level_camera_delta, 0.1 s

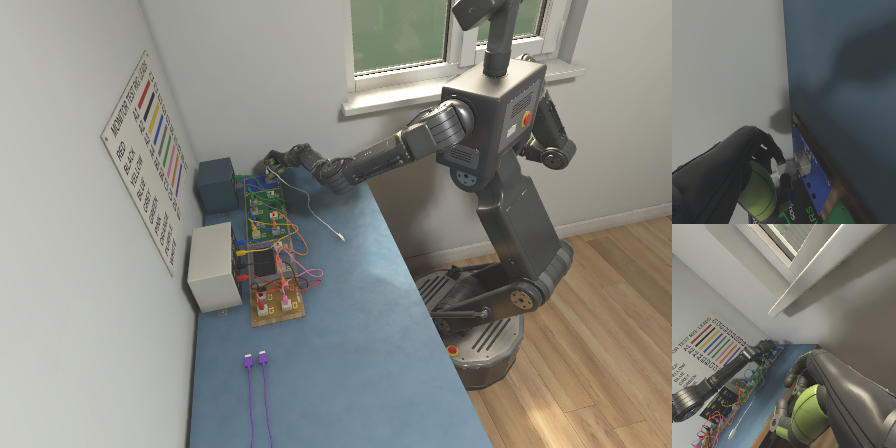R 261 768 1337, -69 9 -72, -72 1 69, 9, tips 18 30 106, 18 64 108, 7 44 74, -10 40 66, -21 39 60. L -349 852 1329, -84 51 -19, 20 -3 -98, 4, tips 17 -33 106, 18 -59 109, 6 -45 62, -11 -44 55, -22 -42 50. Base. Camera 898, -6 65 76, 100 9 0

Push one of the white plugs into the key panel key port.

R500500500500500500501i500500500m500500500r500500500l500500500 L500502499500500500496t504477485i505521485m500500500r500500500l500500500 B500500500
